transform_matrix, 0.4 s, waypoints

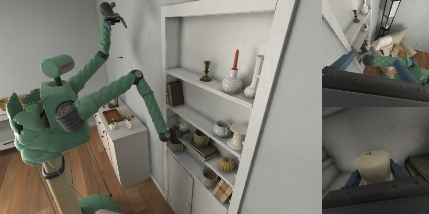R 862 -350 59, 99 12 -11, 13 -99 1, 71. L 529 47 826, 13 -78 -61, -99 -10 -7, 110. Camera 120 -1299 852, 43 79 -44, 87 -49 -2
right matrix: 0.104 0.126 0.987 0.862 0.019 -0.992 0.125 -0.350 0.994 0.006 -0.106 0.059; gripper: 0.071
left matrix: 0.006 -0.992 0.127 0.529 -0.611 -0.104 -0.785 0.047 0.792 -0.073 -0.607 0.826; gripper: 0.110

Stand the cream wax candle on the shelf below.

right matrix: 0.104 0.125 0.987 0.868 0.020 -0.992 0.123 -0.349 0.994 0.007 -0.105 0.050; gripper: 0.056
left matrix: 0.005 -0.992 0.128 0.529 -0.611 -0.105 -0.785 0.048 0.792 -0.074 -0.606 0.826
